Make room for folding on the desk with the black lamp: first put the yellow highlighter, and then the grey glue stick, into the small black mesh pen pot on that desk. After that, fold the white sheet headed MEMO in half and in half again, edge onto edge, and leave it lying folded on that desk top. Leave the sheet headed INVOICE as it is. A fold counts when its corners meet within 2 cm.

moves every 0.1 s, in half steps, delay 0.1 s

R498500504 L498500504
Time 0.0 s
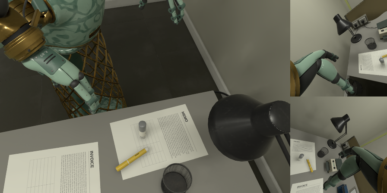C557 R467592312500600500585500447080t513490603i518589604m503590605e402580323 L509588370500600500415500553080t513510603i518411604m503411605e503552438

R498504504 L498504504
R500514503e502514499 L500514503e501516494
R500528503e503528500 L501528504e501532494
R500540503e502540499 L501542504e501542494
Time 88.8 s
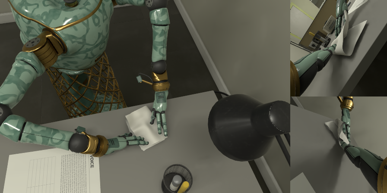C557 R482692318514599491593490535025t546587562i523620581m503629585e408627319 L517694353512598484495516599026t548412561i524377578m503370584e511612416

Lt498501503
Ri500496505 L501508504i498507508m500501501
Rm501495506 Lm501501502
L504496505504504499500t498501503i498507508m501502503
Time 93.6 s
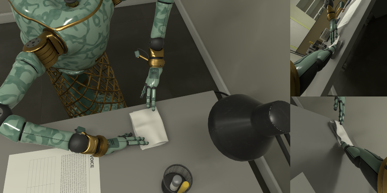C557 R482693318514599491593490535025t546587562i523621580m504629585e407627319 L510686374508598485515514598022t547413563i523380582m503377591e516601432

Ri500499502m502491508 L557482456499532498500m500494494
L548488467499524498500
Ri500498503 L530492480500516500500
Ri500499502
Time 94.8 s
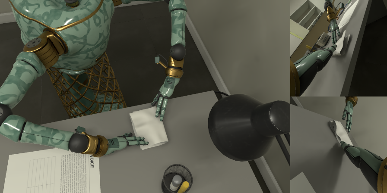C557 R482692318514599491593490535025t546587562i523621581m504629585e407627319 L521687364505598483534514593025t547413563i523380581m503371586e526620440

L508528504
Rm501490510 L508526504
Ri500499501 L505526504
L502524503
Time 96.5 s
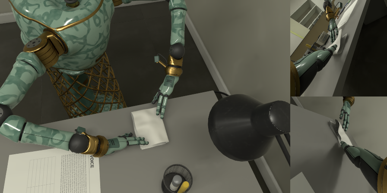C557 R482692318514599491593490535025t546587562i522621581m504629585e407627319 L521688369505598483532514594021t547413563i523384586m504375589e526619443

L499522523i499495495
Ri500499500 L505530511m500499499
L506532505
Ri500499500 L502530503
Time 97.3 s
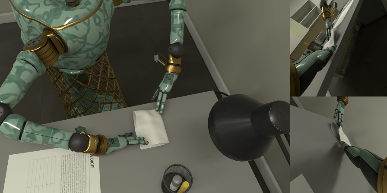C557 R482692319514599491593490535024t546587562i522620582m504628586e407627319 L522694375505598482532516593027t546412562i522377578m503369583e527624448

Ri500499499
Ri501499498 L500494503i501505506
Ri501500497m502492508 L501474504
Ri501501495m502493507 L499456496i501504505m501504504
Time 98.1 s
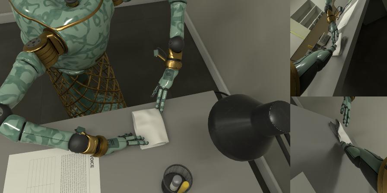C557 R482693318514599491593490535025t546587562i523621579m504630585e407627319 L521684371506598484532514594022t546412562i523382585m504373587e526615446

Rm500491509
Rm500490509 Li500499499
L500500503
hold
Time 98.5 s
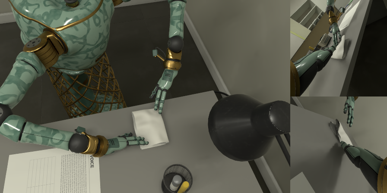C557 R482692318514599491593490535025t546587562i523621581m504629585e407627319 L520681369506598484532514594024t546412562i522380582m504371585e525613443

R497502500
R497492500
R498484501
R500478503
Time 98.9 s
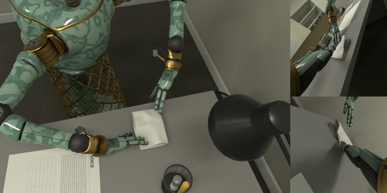C557 R482692318513599491593491535023t546587562i523621581m504626588e407627319 L520681369506598484532514594024t546412562i522380581m504371585e525613444

R501472504m500496504
R501468504m500501499
R501468504m499506495
R504470505m499507493
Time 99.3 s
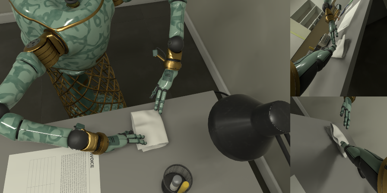C557 R482686318512599491593492535020t546587562i523621581m504620594e405625319 L520681369506598484532514594024t546412562i522380581m504371585e525613444

R501478504m500506494
Rm500504496
R500498503
hold
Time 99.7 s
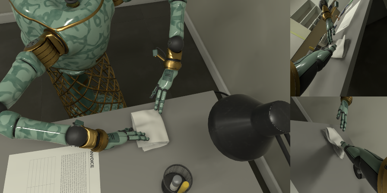C557 R482682318512599490593492535024t546587562i523621581m504628586e405625320 L520681369506598484532514594024t546412562i522380581m504371585e525613444

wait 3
R499500506
hold
hold
L500502500
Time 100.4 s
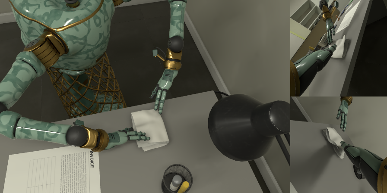C557 R483682318512599491593492535025t546587562i523621581m504629585e405625320 L520681369506598484532514594024t546412562i522380581m504371585e525613444

L504510492505502494500
L508520484510502490500
L510524483510502490500
R504498505500502500500 L509526489510502493500
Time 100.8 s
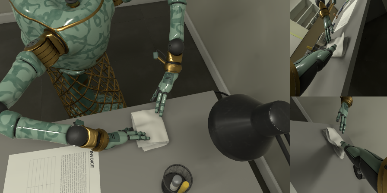C557 R483682318512599490593492535025t546587562i523621581m504629585e405625320 L521684367509599487534509594024t546412562i522380582m504371585e524613439

R519494513497510502500e525494494 L508526497
R539492523495518506500e543484491 L508528504
R558490529493526508500 L506526505499500498500
R565494532493528508500 L504522505
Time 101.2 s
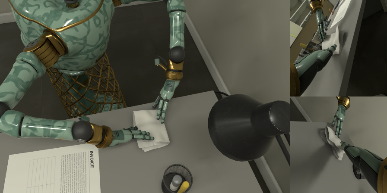C557 R487681320508599488596495529025t546587562i523621581m504629585e409623319 L523690365512599492535504594024t546412562i522379581m504371585e524617435

R549516523496522505500 L498514504
R529538513 L498508504m500502503
R512542506502504499500 Li500503504
R502538503 Li500504505m500503505
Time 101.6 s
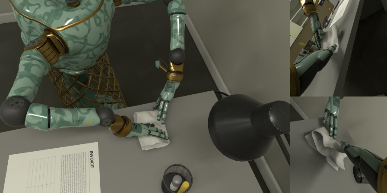C557 R498684325502599484599501514025t546587562i523621581m504629585e425619318 L524692365512599490535505594027t546412562i522377578m503369583e524619435

R500532503 Lm500504505
R501528502 Li501505505
R500516503 Li501505505m500502503
R498510501i500499501m500498502 L500508503i501505505
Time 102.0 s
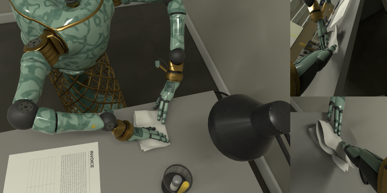C557 R499691325503599485599499514026t546587562i523621580m503631584e427622318 L524692365512599489535506594025t546412562i522378580m503370585e524619436

Rt501500501i500498502m501497503 Lm501501501
R500506503498500504500m501496504 Li502504505
Ri500497503m501496505 Lm502502501
R498506501t501499500m501496505 Li502505505m502501500
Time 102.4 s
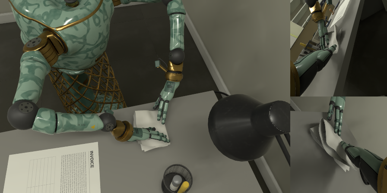C557 R499691325504599484599498514026t546588562i522622580m503631583e427623318 L524692365512599489535506594025t546412562i522379580m503370585e524620436

Ri501497503m501496505 Lm502501500
Ri501497504m502496505 Lm501501500
R497496502m502495506 Lm501501499
R495476504 Lm501500498
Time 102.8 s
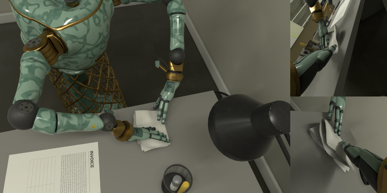C557 R499691325505599484599497514026t546587562i522621580m503630584e427623318 L524692365512599489534506594025t546412562i523379581m504370585e524620436

R490470517 Lm501500497
R484478539t500501500i500501500 Li501505505m501499496
R483496542i500502498m499502498 Li500505506m500499496
R490514530m499503497 Lm500501499
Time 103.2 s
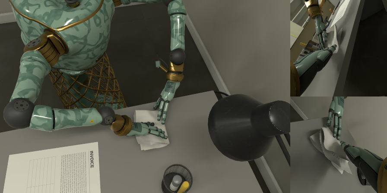C557 R497687329503599484599500514023t547587562i523619583m505626589e425621318 L524692365512599489535506594025t546412562i523379580m504370583e524620436

R495526516m499503497 Lm499499500
R498528507 Li501506507
R500522503m500500499 L498492504m499502504
L496470505m500502504
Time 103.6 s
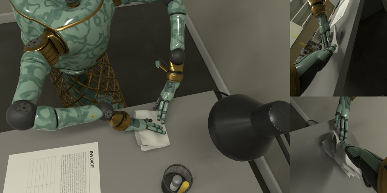C557 R496691333503599484599499514026t547587562i522621581m503630584e426623317 L524692365512599489535506594026t546412562i522379580m504368581e524620436

L490466520m500502504
R498506501i500497503m501496504 L481476546i500499499
Rt499500501i500496504m501496505 L479496550i499496496m500501501
L486516532i499496495
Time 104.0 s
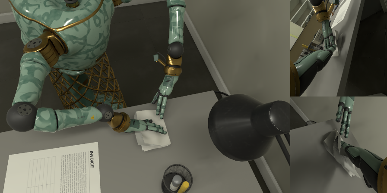C557 R496691333504599484599498514027t547587562i522623579m503631582e426624317 L522686370513599491535504594022t546412562i523384586m504370585e523612439

Ri501496505m501495506 L493530515
Rt500499500i501496505 L496534505
Rt501499500i501495505m501495506 L500524503i500499499m500501500
Rt500499500m502495506 Lm500501500
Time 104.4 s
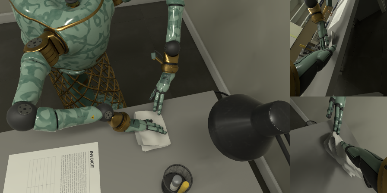C557 R496691333504599484599498514026t546587563i522622580m503630583e426624317 L520691374513599491535504594024t546412562i522379581m503372586e524612440

Rt501500500i502496505m502495506 Lm501501500
Rt500501500i502496505m503495506 Li501502502m501501500
Li501502503m501501499
Rm503494506 L500508500m502501499
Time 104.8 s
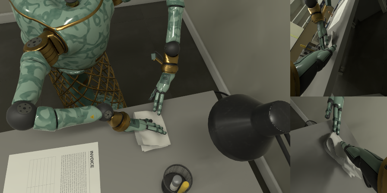C557 R496691333505599484599497513025t547587563i522621581m503630585e426624317 L520692374512599489535506594025t546412562i522378580m503370585e525614440

Rt501500500 Li501503503m502501498
Ri502496504m503494506 Li501502502
Ri502496504
Rt499500500 Li501504504m502503501
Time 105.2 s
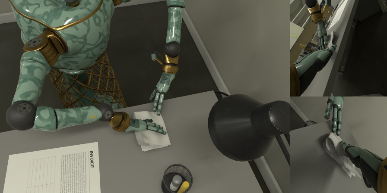C557 R496691333505599484599497513025t547587562i522620581m503629585e425624317 L520692374512599489535506594026t546412562i523378580m503369582e525614440

R497494502m503494507 L498488501m501500499
R496474501 L498466501i500504505m501502504
R496456501 L503446500i500503503m500501504
R495446504i500501499m500499500 L506436498i499499499m499501504
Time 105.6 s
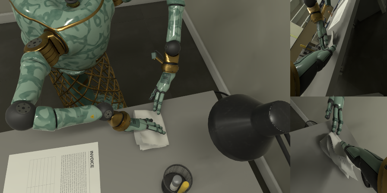C557 R496689332504599484599499513021t546587562i524618584m505625590e425622318 L520689374512599491535504594024t546412562i523381583m505370582e524611441

R496444501i499503497m498504496 L510440497
R491446491498498501500m498505495 L515452497
R482450471500494500500i499502498m498504496e467492502 L510472497i500499499
R472456451500492500500e454504501 L504490499
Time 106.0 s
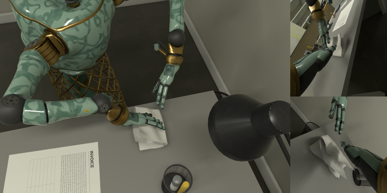C557 R495677331503599484599500514023t546587562i523619583m505627588e421616318 L523677373513599491535504594024t546412562i522380582m504371586e523606444

R471464450500492500500e460508502
R476474463500494500500
R486486481500496500500
R495496494498498501500
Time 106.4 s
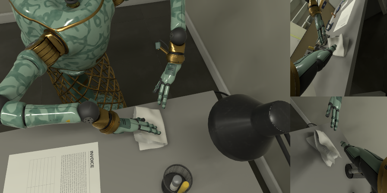C557 R489669321504599485598499520024t546587562i523620582m504629586e411618319 L523675372513599492535503594024t546412562i522380582m504371586e523606445

hold
hold
R498500504
hold
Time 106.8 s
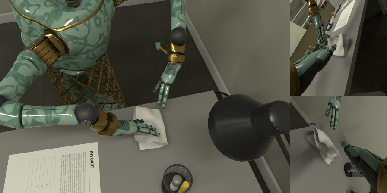C557 R489668320504599484598500521024t546587562i523620582m504629586e411618319 L524675372513599491535504594024t546412562i522380582m504371586e523606445

L497500502
L497500502
hold
hold
R508506514500510500500 L502512496500508500500
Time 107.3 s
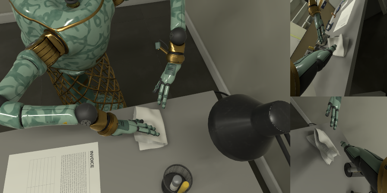C557 R489668320504599484598500520024t546587562i523620582m504629586e411618319 L523675372513599491535504594024t546412562i522380582m504371586e522606445

R516512528500520500500 L506524488502516499500
R523518538498528501500 L513532481502524496500
R525524541500532500500 L513538478502528496500
R520534535502526499500 L510538480503524498500
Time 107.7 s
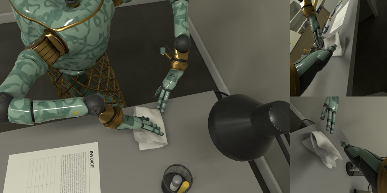C557 R493671326500599483600501504024t546587562i523620582m503629586e416615319 L526681369513599491548502588024t546412562i522380582m504371586e525613442

R513544525502518499500 L508532487502518499500
R505552514 L504528495499510498500
R500554507 L503528500
R501548504 L501524504
